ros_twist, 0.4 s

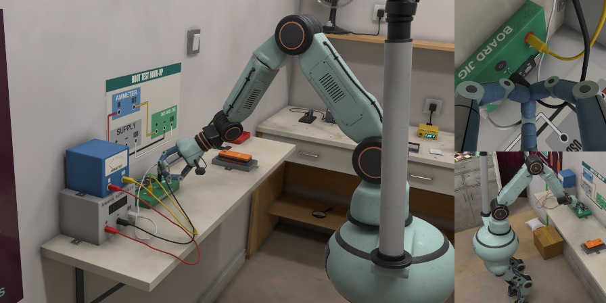R 591 38 84, 68 40 -62, 54 29 79, 1, tips 0 -9 130, 8 2 133, -8 2 133. Base. Camera -105 1250 644, 35 -88 -33, -92 -39 7

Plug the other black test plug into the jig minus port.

twist: {linear: {x: -0.001, y: -0.003, z: -0.009}, angular: {x: 0.01, y: 0.02, z: 0.00}}
gripper: {position: 0.000}
thumb: {thumb_x: 0.000, thumb_y: 0.000, thumb_z: 0.000}
index: {index_x: 0.000, index_y: 0.000, index_z: 0.000}
middle: {middle_x: 0.000, middle_y: 0.000, middle_z: 0.000}
cmd_vel: {linear: {x: 0.000, y: 0.000}, angular: {z: 0.000}}
